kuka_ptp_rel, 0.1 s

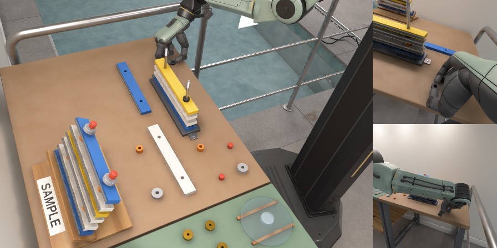R joints 50 22 57 43 -80 -62, 510 -272 -3, -7 37 -93, 98 18 0, 5, tips 23 38 128, 24 71 130, 8 53 79, -14 49 71. Torso joints 772. Base. Camera 733 692 812, -20 -63 -75, -98 20 9

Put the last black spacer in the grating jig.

PTP_REL {A1 -0.36, A2 -0.63, A3 2.65, A4 -0.19, A5 -1.23, A6 1.63}
GRIP(0.0)
